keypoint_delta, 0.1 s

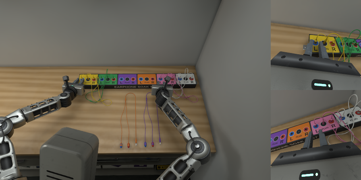R 155 898 664, 8 51 86, 100 0 -9, 21. L -322 916 698, 14 40 90, 99 0 -16, 20. Base. Camera 977, 1 82 57, 100 -1 0

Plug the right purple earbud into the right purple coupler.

R495468462492539473502538472 L497486483540509490461510503
